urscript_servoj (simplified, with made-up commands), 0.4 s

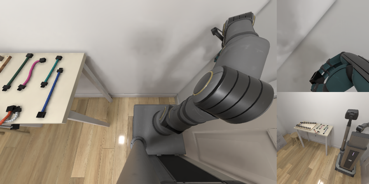R joints 28 -5 -5 107 -33 56 61, 360 -279 844, 0 0 -100, 16 -99 0, 21, tips 13 21 104, 18 55 106, 3 54 105. Torso joints 276. Base. Head 0 66. Camera -1 158 1225, 41 0 -91, 0 -100 0
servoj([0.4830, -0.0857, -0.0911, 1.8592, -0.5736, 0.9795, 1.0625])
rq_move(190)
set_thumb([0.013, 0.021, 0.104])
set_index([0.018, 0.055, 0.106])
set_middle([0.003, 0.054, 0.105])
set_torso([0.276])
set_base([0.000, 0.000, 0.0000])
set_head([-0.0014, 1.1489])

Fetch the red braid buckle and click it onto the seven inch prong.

servoj([0.4840, -0.0874, -0.0895, 1.8579, -0.5728, 0.9825, 1.0612])
rq_move(237)
set_thumb([0.015, 0.041, 0.098])
set_index([0.017, 0.043, 0.102])
set_middle([0.003, 0.045, 0.101])
set_torso([0.319])
